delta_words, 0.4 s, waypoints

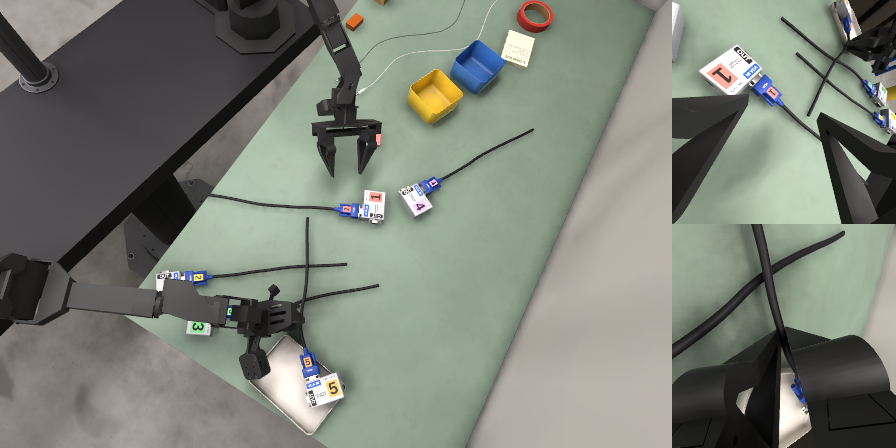R -12 960 119, 68 73 1, 73 -68 5, 6. L 81 891 438, 1 68 -74, -91 -30 -29, 66. Camera 992, 6 94 33, 100 -7 0

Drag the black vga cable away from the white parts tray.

R left 6 up 134 near 4 tipaway 1 ccw 5 tipright 10 close 6 L right 0 tipaway 0 close 1
